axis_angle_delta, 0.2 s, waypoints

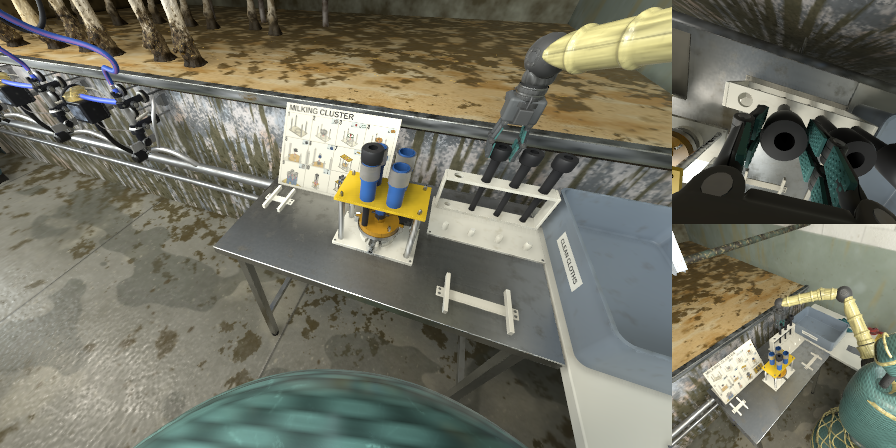R 839 -399 246, 0 0 -100, -26 -97 0, 51. Camera 131 7 623, 70 7 -71, 10 -100 0

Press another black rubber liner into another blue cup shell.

position: 0.0 0.1 0.0; rotation: -0.03 0.59 -0.81 0.3; gripper: 2.4
